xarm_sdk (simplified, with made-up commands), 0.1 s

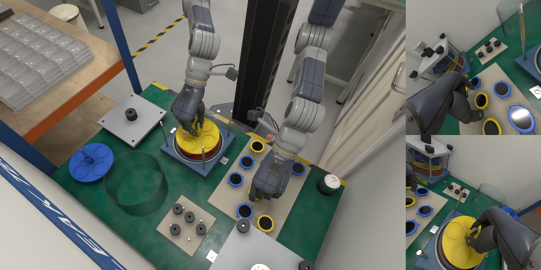R 466 54 95, 1 19 -98, 100 -5 0, 5, tips 15 30 124, 16 57 126, 7 45 62, -10 43 56, -22 42 50. L 504 286 52, 0 0 -100, -100 -3 0, 36, tips 15 -12 125, 15 -81 126, 6 -44 74, -10 -41 66, -21 -39 60. Base. Camera 783 304 691, -44 -32 -84, -56 83 -2
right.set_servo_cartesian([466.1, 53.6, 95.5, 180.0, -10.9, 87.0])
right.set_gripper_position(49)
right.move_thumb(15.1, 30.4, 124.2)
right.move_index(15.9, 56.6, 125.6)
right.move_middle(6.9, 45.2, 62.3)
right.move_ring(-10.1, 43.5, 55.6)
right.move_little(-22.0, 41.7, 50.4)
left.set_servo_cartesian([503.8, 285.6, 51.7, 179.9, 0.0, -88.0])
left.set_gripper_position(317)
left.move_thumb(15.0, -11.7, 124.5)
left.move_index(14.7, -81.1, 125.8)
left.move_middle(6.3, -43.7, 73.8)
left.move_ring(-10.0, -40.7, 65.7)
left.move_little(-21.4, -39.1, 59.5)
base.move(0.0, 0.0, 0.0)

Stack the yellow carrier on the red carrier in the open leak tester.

right.set_servo_cartesian([466.6, 53.4, 91.7, 179.9, -10.9, 87.0])
right.set_gripper_position(0)
right.move_thumb(17.8, 49.5, 118.1)
right.move_index(18.9, 38.1, 117.6)
right.move_middle(6.9, 45.2, 62.2)
right.move_ring(-10.2, 43.7, 55.4)
right.move_little(-21.6, 41.7, 50.4)
left.set_servo_cartesian([503.7, 285.7, 51.7, 179.9, 0.1, -88.0])
left.move_thumb(14.9, -11.3, 124.5)
left.move_index(14.7, -81.3, 125.3)
left.move_middle(6.3, -43.6, 73.1)
left.move_little(-21.3, -39.5, 59.0)
